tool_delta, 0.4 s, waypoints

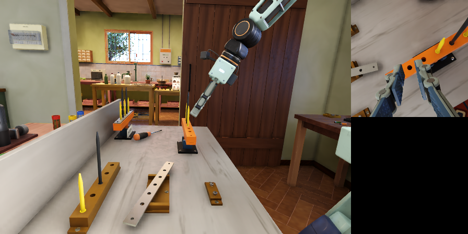R 78 117 644, -48 87 13, 25 -1 97, 22. Base. Camera 293, 1 22 98, 100 -3 0

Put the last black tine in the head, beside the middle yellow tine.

R556370542505499492500 B500500500
